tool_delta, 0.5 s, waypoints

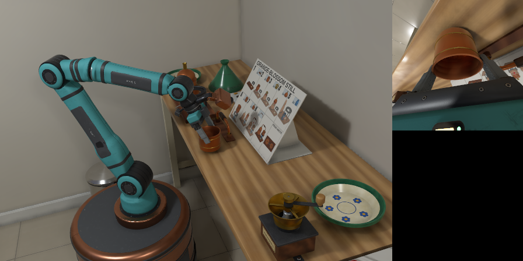R -15 801 1338, 43 89 -12, 26 0 96, 93. Camera 872, -4 50 86, 100 9 0

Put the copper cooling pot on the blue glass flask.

R483562400487499475487
